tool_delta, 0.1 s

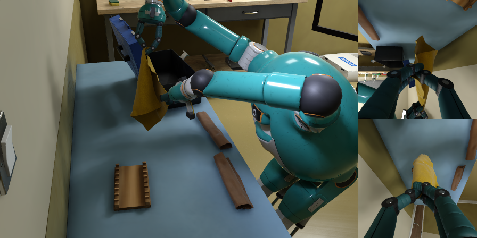R -109 427 1178, -16 90 -41, 98 20 5, 0, tips 0 0 143, 12 -1 146, -12 2 148. L -33 545 1052, -42 56 71, -89 -8 -46, 0, tips 0 3 145, 12 5 144, -12 -6 148. Base. Camera 788, 0 51 86, 100 0 0

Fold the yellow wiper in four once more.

R505499502501502489500t500516490i500485491m500481489 L498505494500506504500t500481489i500511494m500521489 B500500500
